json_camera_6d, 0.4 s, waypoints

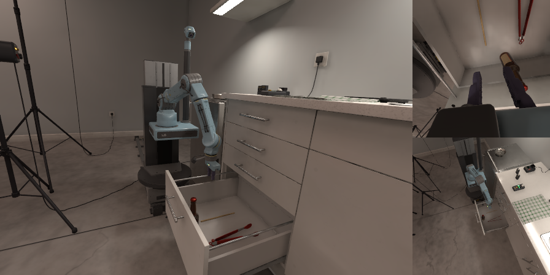R 19 202 1012, -5 96 26, 40 26 -88, 36. Camera 738, 5 -97 -25
{"arm": {"position": [0.019, 0.202, 1.012], "rotation": [0.913, -0.059, 0.404, 0.405, 0.261, -0.876], "gripper": 0.036}}

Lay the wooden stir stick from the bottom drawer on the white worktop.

{"arm": {"position": [0.020, 0.301, 1.038], "rotation": [0.913, -0.060, 0.403, 0.404, 0.257, -0.878], "gripper": 0.036}}
